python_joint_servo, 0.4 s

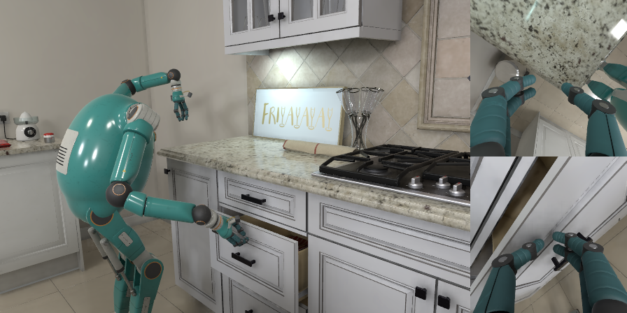R joints -17 23 30 99 -96 36 -102, 297 -527 642, 81 2 -59, -41 -70 -58, 13, tips 0 -16 145, 12 14 147, -12 14 147. L joints 122 80 -73 111 -66 90 -84, 453 198 1067, 7 -13 -99, -82 -58 2, 40, tips 0 29 145, 12 -28 147, -12 -28 146. Torso joints 421. Base. Camera -569 -1666 1242, 58 79 -19, 80 -60 -3
right.servo_j([-0.302, 0.393, 0.528, 1.734, -1.676, 0.620, -1.788])
right.gripper.move(0.013)
right.move_thumb(0.000, -0.016, 0.145)
right.move_index(0.012, 0.014, 0.147)
right.move_middle(-0.012, 0.014, 0.147)
left.servo_j([2.121, 1.404, -1.276, 1.937, -1.154, 1.579, -1.474])
left.gripper.move(0.040)
left.move_thumb(0.000, 0.029, 0.145)
left.move_index(0.012, -0.028, 0.147)
left.move_middle(-0.012, -0.028, 0.146)
torso.move(0.421)
base.move(0.000, 0.000, 0.000)

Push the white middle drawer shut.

right.servo_j([-0.250, 0.421, 0.502, 1.721, -1.752, 0.606, -1.702])
right.gripper.move(0.014)
right.move_thumb(0.000, -0.017, 0.147)
right.move_index(0.012, 0.014, 0.146)
right.move_middle(-0.012, 0.014, 0.146)
left.move_index(0.012, -0.028, 0.146)
